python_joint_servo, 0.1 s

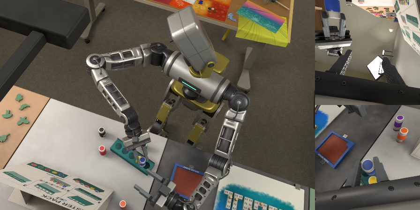R joints 95 39 -98 112 -103 39 20, 472 7 137, 36 63 -69, 87 -49 1, 28. L joints 50 16 -14 65 -70 84 102, 557 70 212, 1 -100 -1, 98 0 18, 70. Torso joints 339. Base. Camera 781 193 1240, -45 -23 -86, -57 82 8
right.servo_j([1.659, 0.673, -1.712, 1.956, -1.802, 0.685, 0.357])
right.gripper.move(0.028)
left.servo_j([0.873, 0.277, -0.246, 1.138, -1.224, 1.470, 1.784])
left.gripper.move(0.070)
torso.move(0.339)
base.move(0.000, 0.000, 0.000)

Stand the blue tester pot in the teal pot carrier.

right.servo_j([1.646, 0.644, -1.739, 1.990, -1.883, 0.670, 0.447])
right.gripper.move(0.023)
left.servo_j([0.876, 0.277, -0.246, 1.141, -1.224, 1.469, 1.789])
torso.move(0.337)
